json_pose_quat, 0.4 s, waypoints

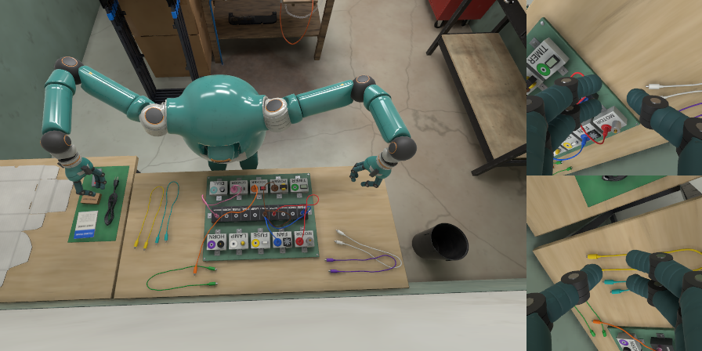R 310 -467 1056, 33 0 -94, -90 31 -32, 19, tips 0 -19 146, 12 18 147, -12 18 147. L 317 537 1069, 4 -20 -98, 66 74 -12, 21, tips 0 19 146, 12 -18 147, -12 -18 147. Base. Camera 643 164 1951, -38 1 -93, 4 100 -1
{"right": {"position": [0.310, -0.467, 1.056], "rotation": [0.138, -0.580, 0.797, -0.098], "gripper": 0.019, "thumb": [0.000, -0.019, 0.146], "index": [0.012, 0.018, 0.147], "middle": [-0.012, 0.018, 0.147]}, "left": {"position": [0.317, 0.537, 1.069], "rotation": [0.053, 0.349, 0.932, -0.085], "gripper": 0.021, "thumb": [0.000, 0.019, 0.146], "index": [0.012, -0.018, 0.147], "middle": [-0.012, -0.018, 0.147]}, "base": [0.000, 0.000, 0.000]}

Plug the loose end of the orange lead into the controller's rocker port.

{"right": {"middle": [-0.012, 0.017, 0.147]}, "left": {"position": [0.370, 0.501, 1.110], "rotation": [0.030, 0.361, 0.932, -0.033], "index": [0.012, -0.019, 0.147]}}
